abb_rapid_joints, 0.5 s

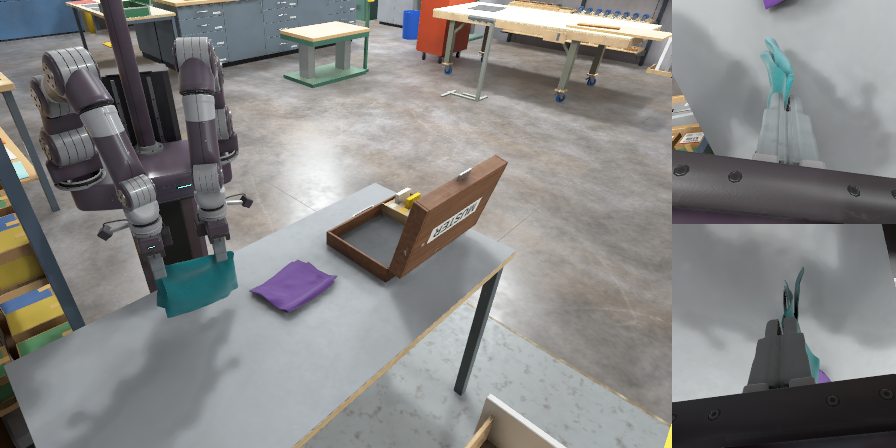R joints -22 25 24 102 -1 28 -66, 409 -47 195, 2 0 -100, -100 0 -2, 3. L joints -14 17 34 100 0 27 -77, 405 103 196, 1 0 -100, 100 -2 1, 3. Torso joints 795. Base. Camera 1312 -10 893, -74 36 -57, 43 90 1
T_ROB_R: MoveAbsJ [-22.4,25.4,23.8,102.1,-1.0,27.6,-66.4], vmax, fine, tool0;
T_ROB_R: g_MoveTo 3.4;
T_ROB_L: MoveAbsJ [-14.0,17.4,34.0,100.5,-0.1,27.3,-76.8], vmax, fine, tool0;
T_ROB_L: g_MoveTo 3.3;
Set_torso [795.5];
Set_base [0.0,0.0,0.0];

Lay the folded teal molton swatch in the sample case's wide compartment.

T_ROB_R: MoveAbsJ [-25.3,18.1,23.5,108.2,-0.3,29.7,-64.7], vmax, fine, tool0;
T_ROB_R: g_MoveTo 0.4;
T_ROB_L: MoveAbsJ [-14.5,9.2,33.8,107.8,-0.4,29.0,-75.6], vmax, fine, tool0;
T_ROB_L: g_MoveTo 0.0;
Set_base [-0.1,0.1,0.0];
